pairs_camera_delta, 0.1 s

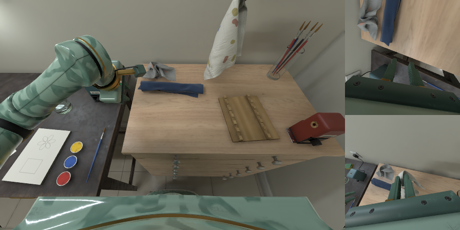R 189 -316 329, -32 -18 93, 90 -37 24, 10. L -164 -77 452, 0 12 99, -1 99 -12, 30. Base. Head 0 58. Camera 1279, 0 -53 -85

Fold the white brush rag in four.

R: position x=-33 y=+15 z=-20 rotation rx=+2.0 ry=-2.6 rz=-1.3 grip=-2 | L: position x=+0 y=+0 z=+0 | base forward=+0 left=+0 turn_left=+0.0
